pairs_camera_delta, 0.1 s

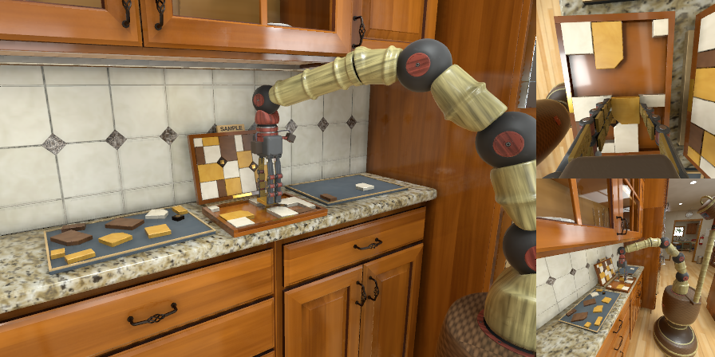R -1 47 1063, 1 97 23, -52 -19 83, 54. Base. Camera 351, -2 -97 -23

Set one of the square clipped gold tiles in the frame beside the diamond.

position x=+0 y=+4 z=+0 grip=-5 | base forward=+0 left=+0 turn_left=+0.0
